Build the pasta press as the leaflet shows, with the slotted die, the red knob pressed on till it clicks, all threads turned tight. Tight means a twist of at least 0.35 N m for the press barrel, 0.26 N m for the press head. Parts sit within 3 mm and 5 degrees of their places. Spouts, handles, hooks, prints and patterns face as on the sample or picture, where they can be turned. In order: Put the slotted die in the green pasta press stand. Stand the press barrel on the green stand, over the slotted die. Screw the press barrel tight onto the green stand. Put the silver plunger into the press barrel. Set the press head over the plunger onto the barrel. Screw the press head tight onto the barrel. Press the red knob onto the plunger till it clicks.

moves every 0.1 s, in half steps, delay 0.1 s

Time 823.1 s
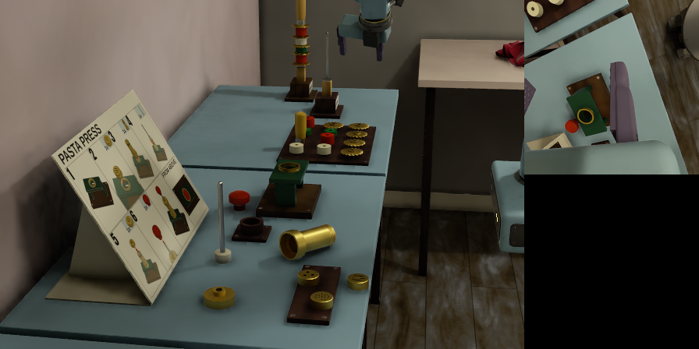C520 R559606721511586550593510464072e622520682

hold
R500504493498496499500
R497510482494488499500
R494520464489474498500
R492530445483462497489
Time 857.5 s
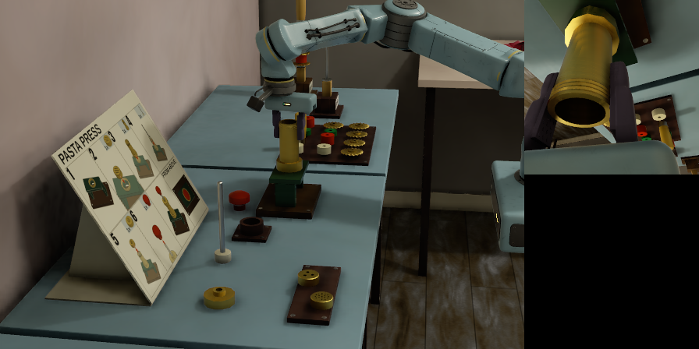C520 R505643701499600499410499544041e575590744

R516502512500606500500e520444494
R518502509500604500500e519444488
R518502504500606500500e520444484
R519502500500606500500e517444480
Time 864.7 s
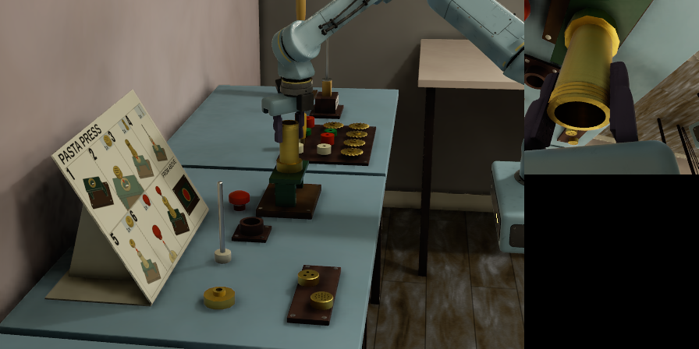C520 R514644701499600499584501554041e583560731

R502498497500518500500
R502498497500522500500
R502498497500522500500
R501498498500514500500
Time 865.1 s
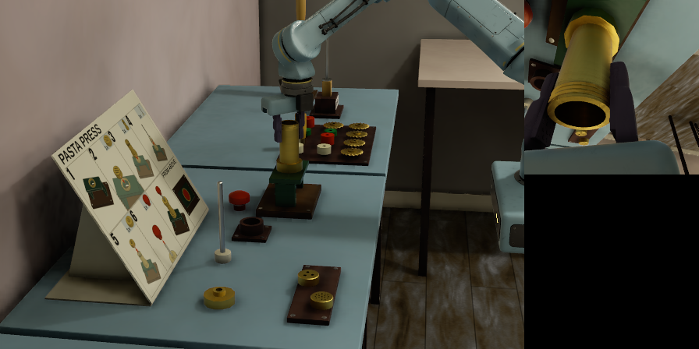C520 R514644701499600499589501546041e583558730

hold
R500498500502502501500
hold
hold
hold
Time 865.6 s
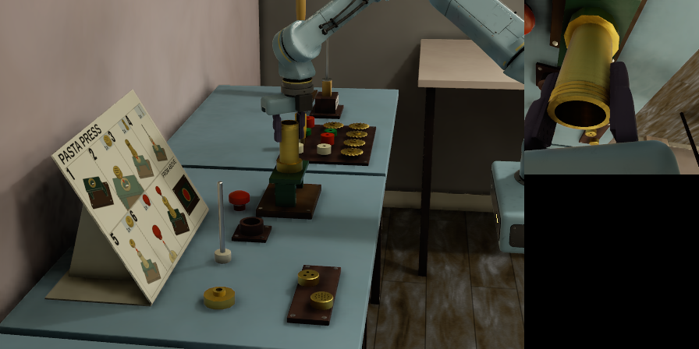C520 R514644700499600499592501540041e583558729

hold
R499496502
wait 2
R500496500500510500500
R501496498500518500500
R502496497500522500500
R502496497500522500500
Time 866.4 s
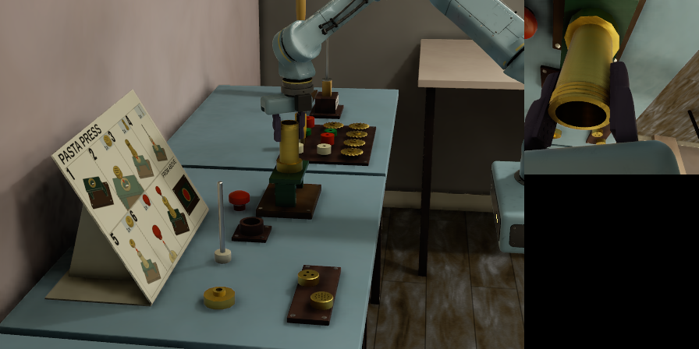C520 R514644700499600499594501534041e583557728

R501496498502518501500
hold
hold
R500496500500504500514
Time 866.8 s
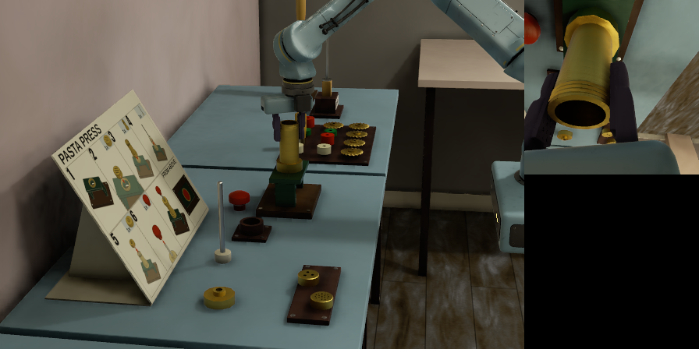C520 R515644699499600499596501527041e583556726

hold
hold
hold
hold
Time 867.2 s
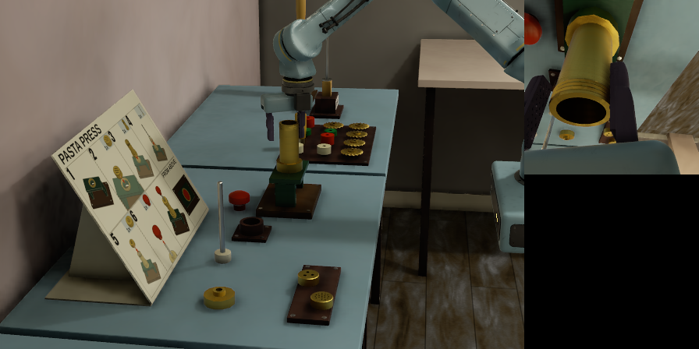C520 R515643700499600499597501526055e583555726

R502500501500498500500
R503494502500492500500e504502509
R503480507500474500500e508502517
R501466510502452501500e512502522
R492454505502432504500
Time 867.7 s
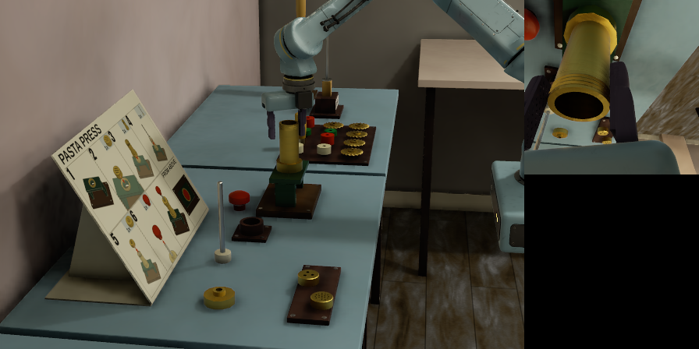C520 R515641700499600499594501534055e584556728

R483452489504422509500
R472462461509430520500
R458468427509446531478e492494483
R454486400512458538500e481496469
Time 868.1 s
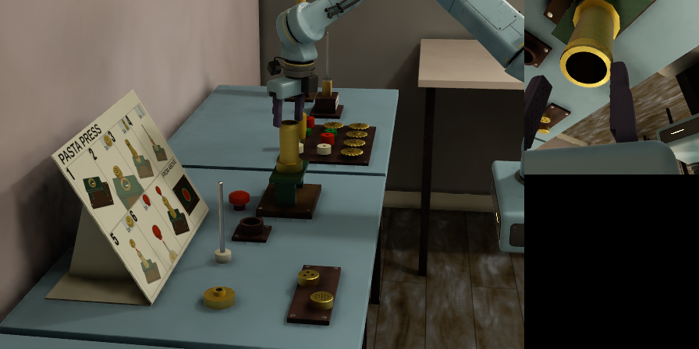C520 R512632699491600502564505577055e587556731

R457506402511464540500e475500461
R456510393511466542500e469500452
R456514390510466544500e466504448
R455516394510466544500e463510446
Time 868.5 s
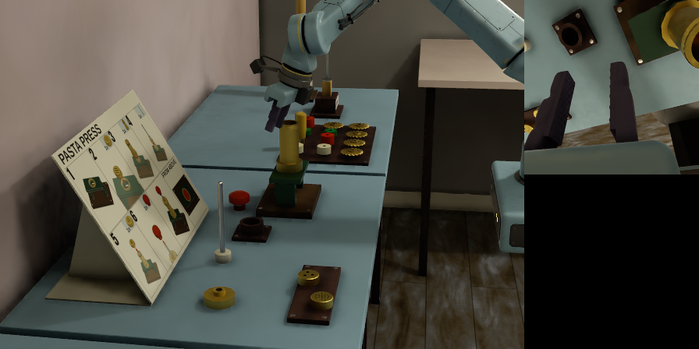C520 R502631676462592504536511593033e581555723

R455516391510466544500e458520446
R456516390508466543500e452532449
R456518390508466543500e449546454
R458520401508470540500e447558460
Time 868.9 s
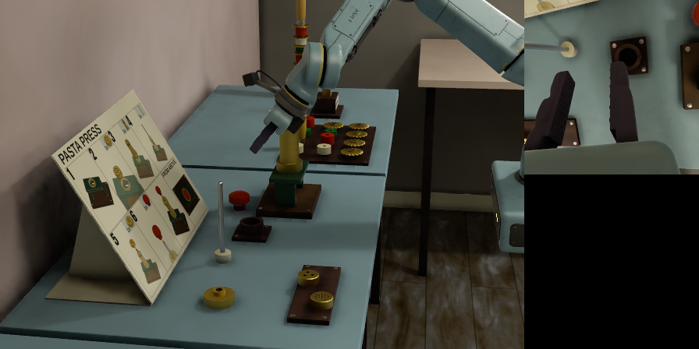C520 R492634653434575498508510599033e572559711

R464520411508472536500e452562468
R472516435506478528500
R482512461503486518500
R492508483
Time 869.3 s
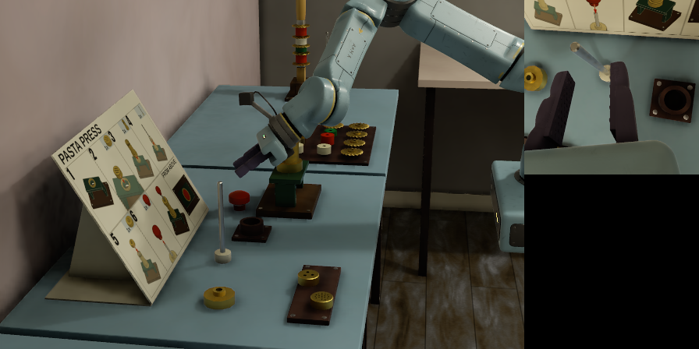C520 R484637635419557487486502599033e562571704

hold
hold
hold
hold
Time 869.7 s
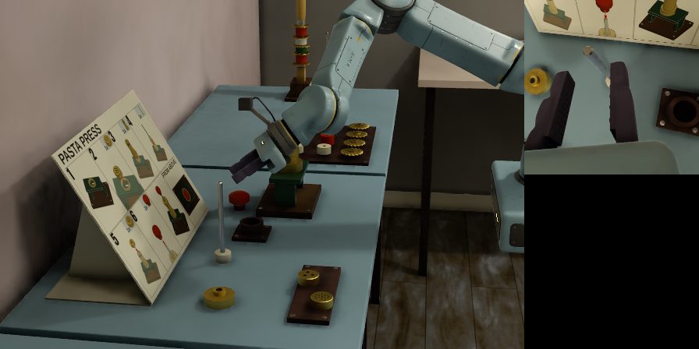C520 R483638633417554485483501599033e561573703

hold
R500502500
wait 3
R495506497502500501487
R491512492
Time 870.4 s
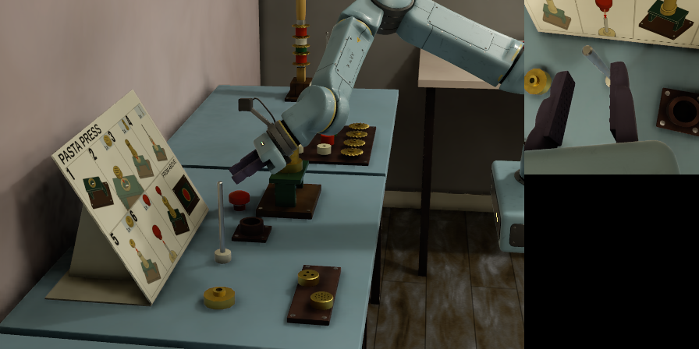C520 R483639632417554485483502599033e560573703

R485522486
R480530483
R476534482
R476530485
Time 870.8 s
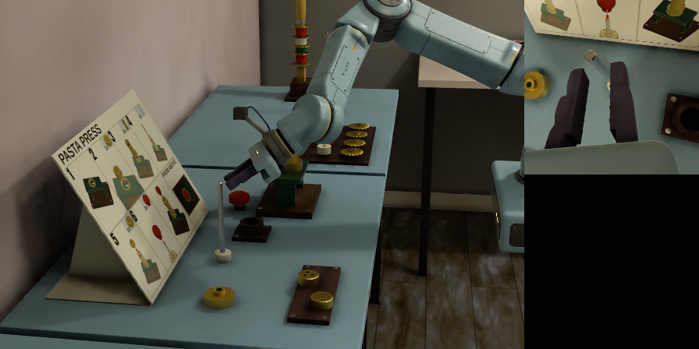C520 R479643630417554486484501599020e558578700

R481524488
R486520492
R492512495
R497506498
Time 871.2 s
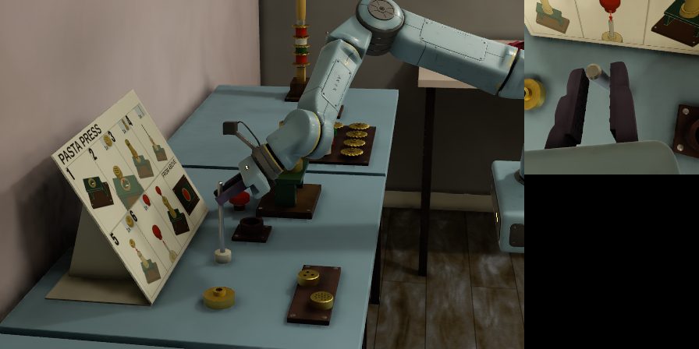C520 R475649628417554486484501599020e555584697

R498502499
hold
hold
R500500500500500500480
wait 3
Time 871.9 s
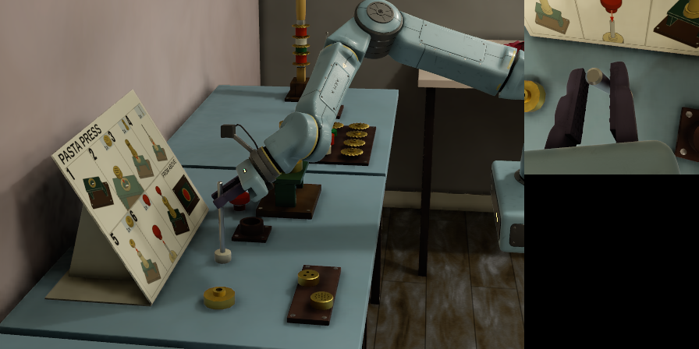C520 R474650627417554486484501599020e554585697

hold
hold
hold
hold
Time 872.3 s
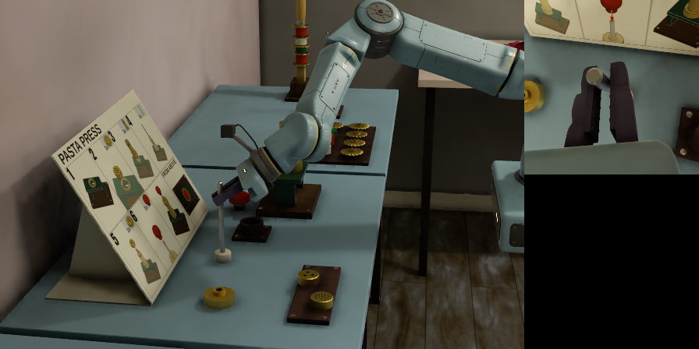C520 R474650627417554486484501599009e554585697

hold
R502496501
R502490501
R501476503
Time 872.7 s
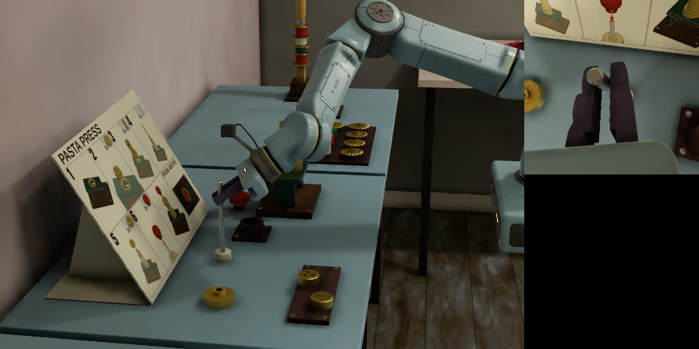C520 R474649627417554486484501599008e554584697

R501464506
R505454510e515470514
R507454511
R504462509
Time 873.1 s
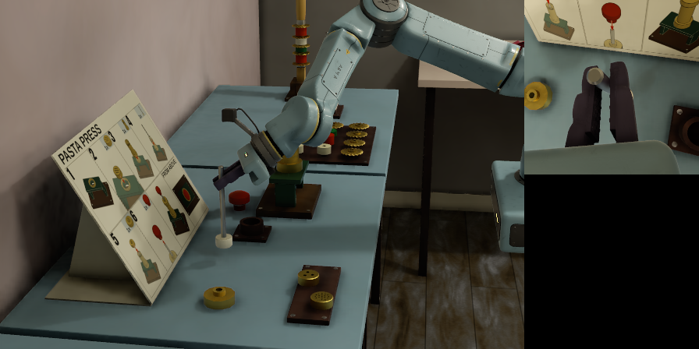C520 R475641629417554486483501599008e557579698

R502474504
R501488503
hold
hold
